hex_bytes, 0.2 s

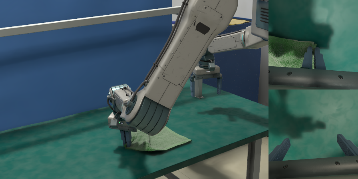R 296 580 1616, 0 100 0, -98 0 -18, 110. L -55 655 1299, 6 99 16, -92 0 39, 4. Camera 671, -1 32 95, 100 4 0

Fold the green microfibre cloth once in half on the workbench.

7FC8038028008008000007FA7BD803800800800F27
